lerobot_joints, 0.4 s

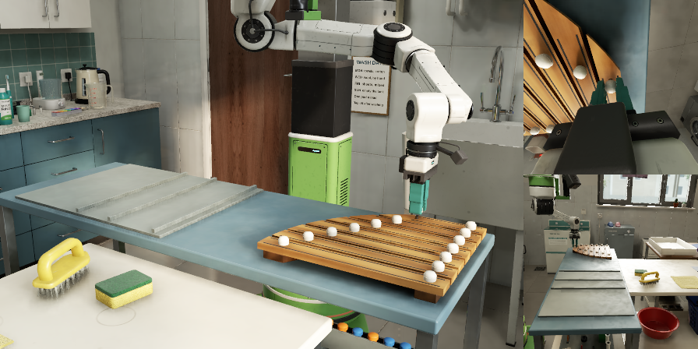R joints -114 87 114 74 -94 -66 131, 459 527 61, 0 0 -100, -100 1 0, 21. Torso joints 497. Base. Camera 1669 876 470, -81 -52 -27, -54 84 0
{"j1.pos": -114.0, "j2.pos": 87.3, "j3.pos": 113.9, "j4.pos": 74.0, "j5.pos": -94.0, "j6.pos": -66.4, "j7.pos": 130.7, "grip.pos": 22, "t1.pos": 496.8, "forward.pos": 0.0, "left.pos": 0.0, "turn_left.pos": 0.0}

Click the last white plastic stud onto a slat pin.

{"j1.pos": -113.7, "j2.pos": 86.0, "j3.pos": 114.2, "j4.pos": 73.0, "j5.pos": -93.1, "j6.pos": -65.7, "j7.pos": 130.9, "grip.pos": 0, "t1.pos": 496.8, "forward.pos": -0.1, "left.pos": 0.0, "turn_left.pos": 0.0}
